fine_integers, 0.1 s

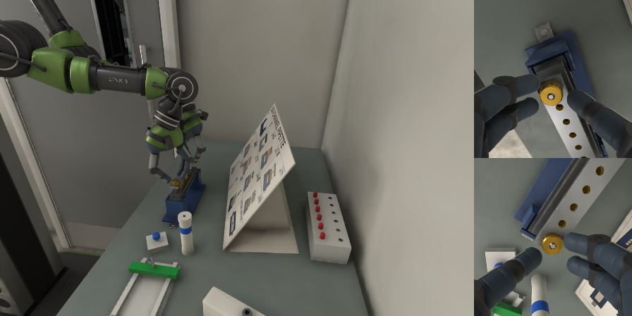R 636 -67 146, 10 8 -99, 77 63 12, 19, tips 0 -18 145, 12 17 146, -12 19 146. L 638 71 134, -4 2 -100, 88 -48 -4, 23, tips 0 21 146, 12 -20 146, -12 -19 147. Base. Camera 885 -650 533, -12 87 -47, 99 14 2
63600,-6679,14611,13166,27871,1707,1918,0,-1814,14470,1152,1740,14566,-1152,1888,14609,63847,7118,13362,-26702,-15860,351,2325,0,2093,14566,1152,-1955,14642,-1151,-1929,14674,0,0,0

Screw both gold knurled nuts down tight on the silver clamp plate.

64359,-7468,15205,15955,26257,1594,2227,0,-2014,14570,1151,1940,14666,-1152,1988,14709,63790,7109,13384,-26704,-15858,350,2342,0,2066,14561,1152,-1941,14639,-1151,-1926,14683,-3,12,3
